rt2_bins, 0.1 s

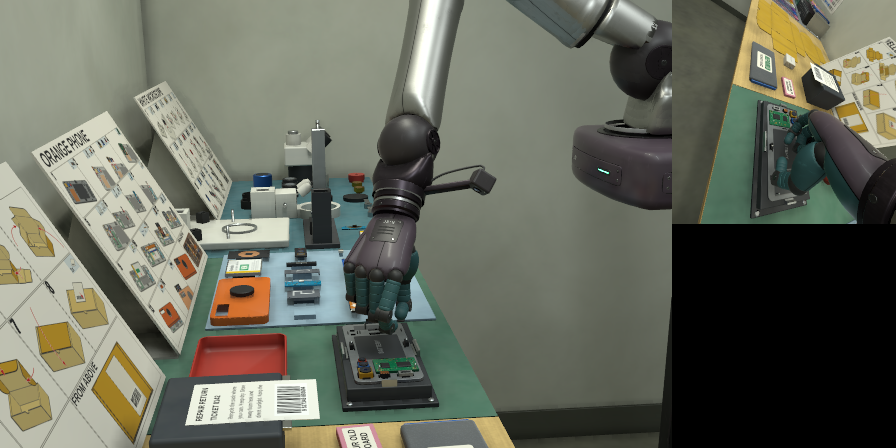R 478 273 42, 0 1 -100, 42 91 1, 12, tips 17 27 106, 18 64 107, 6 44 73, -10 40 65, -21 39 59. Base. Camera 590 1148 406, -5 -97 -25, -100 6 -2

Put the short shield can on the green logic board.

0 127 111 128 128 128 101 230 128 130 128 128 128 128 128 128 127 128 128 127 128 128 127 128 128 128
